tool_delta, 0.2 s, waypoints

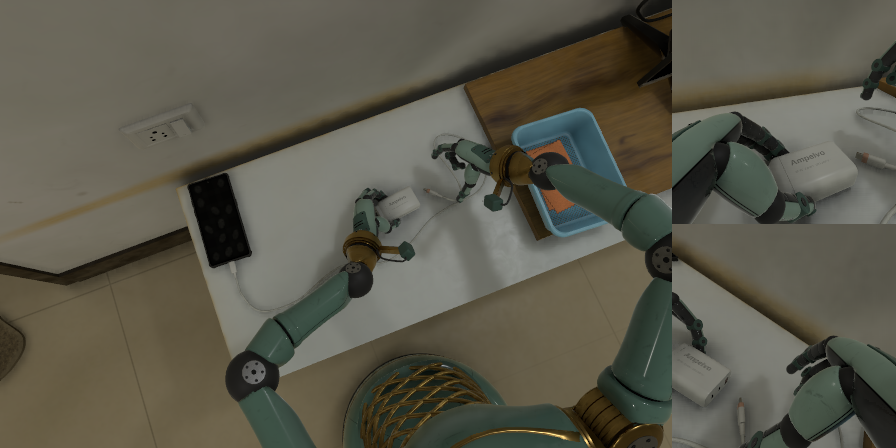R 192 857 278, -32 93 -19, -48 2 88, 54, tips 14 -7 104, 11 83 103, 5 37 63. L 89 899 229, 59 74 32, 47 0 -88, 37, tips 12 -12 104, 14 -62 105, 4 -62 105. Camera 917, -1 98 22, 100 1 0

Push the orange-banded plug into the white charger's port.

R500499505495500510480t499515489i501485488m500499500 L499500501500500500485t503460485i503527491m501512496
